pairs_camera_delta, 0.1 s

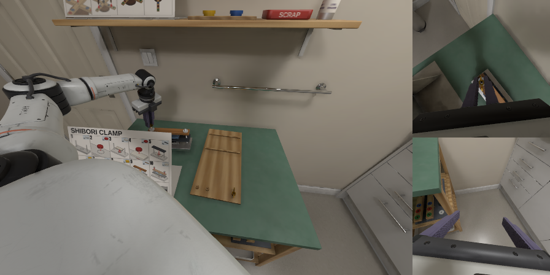R 483 490 332, 38 13 92, 85 35 -40, 128. L -306 -75 743, -24 60 76, 56 -55 62, 16. Base. Head 42 42. Camera 1375, 0 -74 -67

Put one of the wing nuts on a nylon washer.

L: position x=+0 y=+2 z=+2 grip=-7 | base forward=+0 left=+0 turn_left=+0.0 | head pan=-0.1 tilt=+0.0
